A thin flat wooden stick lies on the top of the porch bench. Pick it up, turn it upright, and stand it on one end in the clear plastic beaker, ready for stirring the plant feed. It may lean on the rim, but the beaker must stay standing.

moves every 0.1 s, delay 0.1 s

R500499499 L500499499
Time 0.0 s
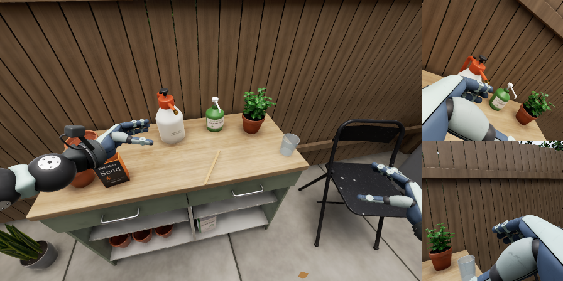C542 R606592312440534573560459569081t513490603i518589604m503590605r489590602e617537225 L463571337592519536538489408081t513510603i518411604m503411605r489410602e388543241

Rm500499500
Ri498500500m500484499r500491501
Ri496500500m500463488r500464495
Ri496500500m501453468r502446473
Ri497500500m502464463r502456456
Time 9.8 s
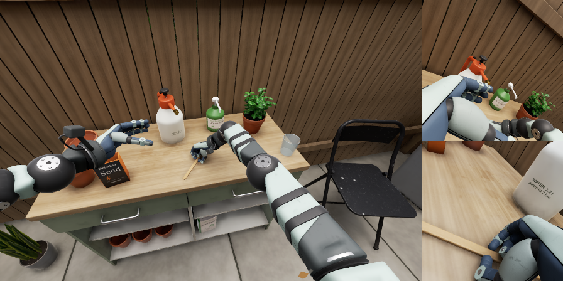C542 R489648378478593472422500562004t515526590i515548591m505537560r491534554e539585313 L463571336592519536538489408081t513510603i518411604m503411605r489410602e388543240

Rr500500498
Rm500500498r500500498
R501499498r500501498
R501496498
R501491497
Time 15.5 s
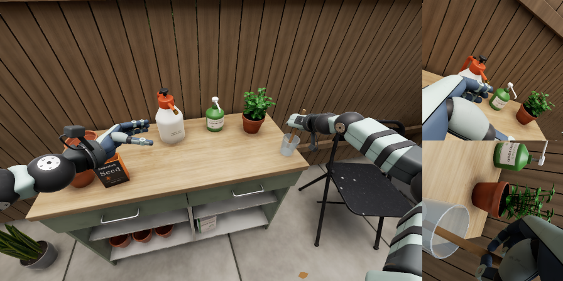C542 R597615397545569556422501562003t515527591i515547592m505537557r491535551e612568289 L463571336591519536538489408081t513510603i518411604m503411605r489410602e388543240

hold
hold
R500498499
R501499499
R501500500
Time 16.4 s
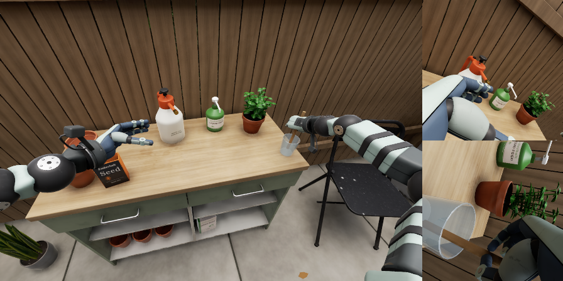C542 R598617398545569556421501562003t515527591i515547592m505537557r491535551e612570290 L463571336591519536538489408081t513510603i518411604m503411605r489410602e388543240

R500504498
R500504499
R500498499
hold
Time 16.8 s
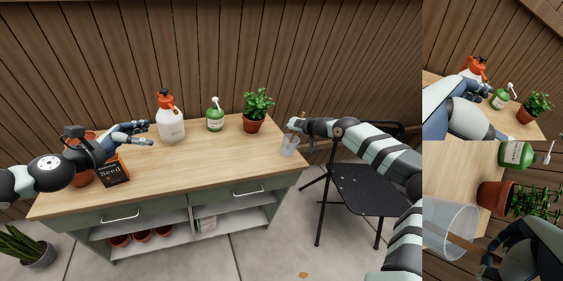C542 R598618398545569556422501562002t515527590i515547592m505537557r491535551e612570290 L463571336592519536538489408081t513510603i518411604m503411605r489410602e388543241

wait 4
Rt500502499
R500499498t500501500i500499500
Rt500499500i500501500
hold
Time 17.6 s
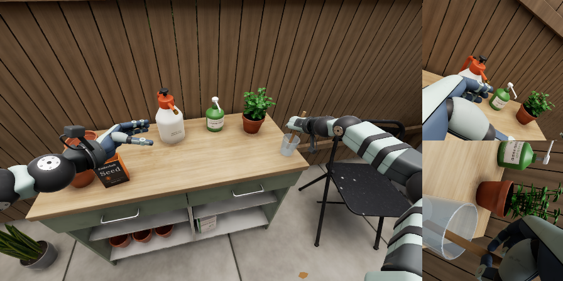C542 R598618397545569556422501562003t515527591i515547592m505537557r491535551e612570289 L463571336591519536538489408081t513510603i518411604m503411605r489410602e388543240

Rt500498500i500502500
Rt500496500i499506500m500500502r500499502
Rt499494500i499509499m500499503r500499503
Rt499493500i499509499m500500504r500499504
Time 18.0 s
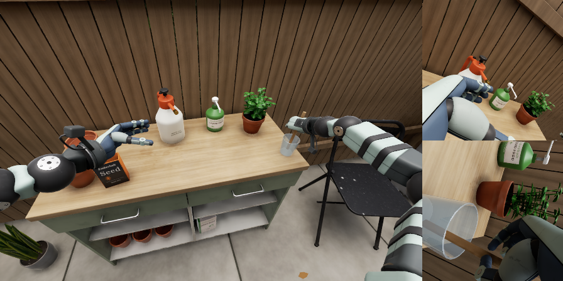C542 R598618397545569556422501562007t515524590i515551592m505537558r492534552e612570289 L463571336591519536538489408081t513510603i518411604m503411605r489410602e388543240

Rt499496500
Rt500499500
R499499498t500499500i500502500m500500501r500500501
R495497493t499496500i499505500
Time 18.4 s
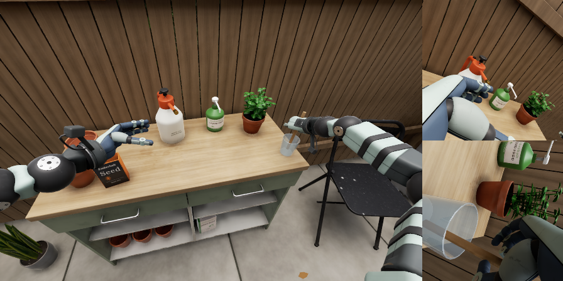C542 R598618397545569556422501562016t514519590i514559591m505537561r492534555e612570289 L463571336591519536538489408081t513510603i518411604m503411605r489410602e388543240

R491493487t499492500i499508500
R486488479t498491501i499510500
R482484472i499507500
R479480465t500496500
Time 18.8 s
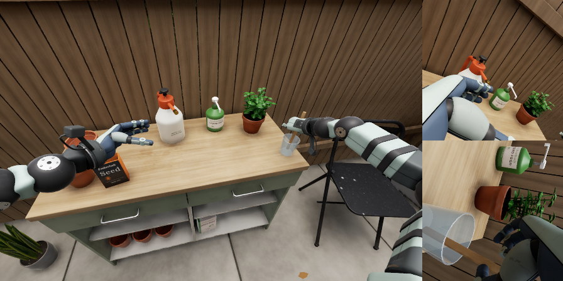C542 R593614391545569556422501562028t513511591i513568591m505536562r492534555e616569284 L463571336592519536538489408081t513510603i518411604m503411605r489410602e388543240

R478476462
R478475462
R480477464
R485481471
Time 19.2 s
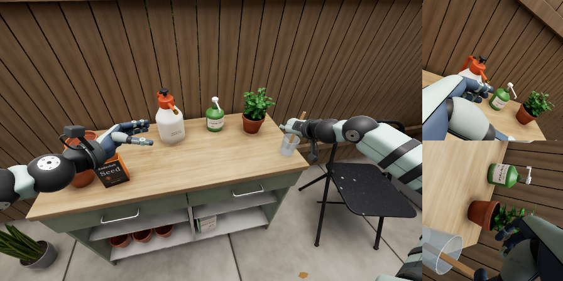C542 R584605376546569557422501562032t513509591i513570591m505536562r492534555e621568277 L463571336592519536538489408081t513510603i518411604m503411605r489410602e388543241

R490485479499500501500
R495492489
R498497496
hold
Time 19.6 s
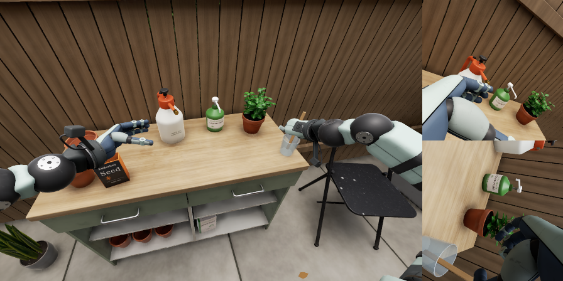C542 R581600369545569556421501562032t513509591i513570591m505536562r492534555e622567275 L463571336592519536538489408081t513510603i518411604m503411605r489410602e388543241

hold
hold
hold
hold
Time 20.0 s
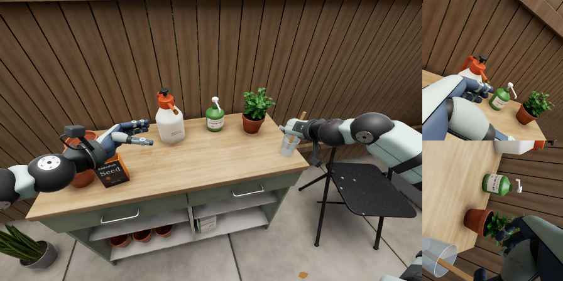C542 R581600369545569556421501562032t513509591i513570591m505536562r492534555e622567275 L463571336592519536538489408081t513510603i518411604m503411605r489410602e388543241

hold
hold
hold
hold
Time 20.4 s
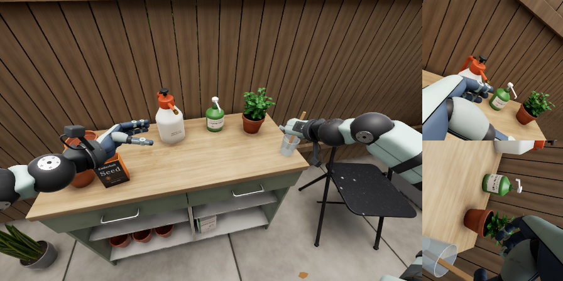C542 R581600369545569556422501562032t513509591i513570591m505536562r492534555e622567275 L463571336592519536538489408081t513510603i518411604m503411605r489410602e388543241

done
